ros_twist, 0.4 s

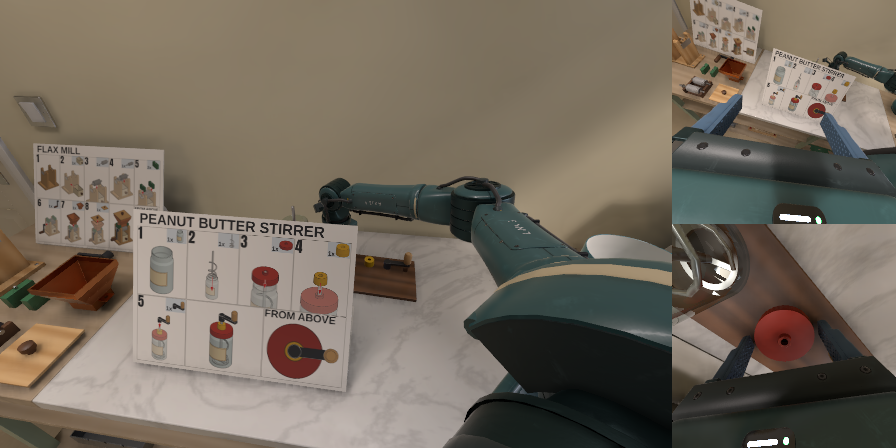R 538 -391 28, -1 0 -100, 15 -99 0, 90. L 314 206 458, 65 -55 -52, -64 -77 2, 110. Base. Head -37 35. Camera 99 -54 538, 65 -50 -57, -61 -79 0

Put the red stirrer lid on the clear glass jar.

right_twist: {linear: {x: 0.000, y: 0.001, z: -0.007}, angular: {x: 0.00, y: 0.00, z: 0.00}}
right_gripper: {position: 0.089}
left_twist: {linear: {x: 0.000, y: 0.000, z: 0.000}, angular: {x: 0.00, y: 0.00, z: 0.00}}
left_gripper: {position: 0.110}
cmd_vel: {linear: {x: 0.000, y: 0.000}, angular: {z: 0.000}}
head: {pan: 0.00, tilt: 0.00}
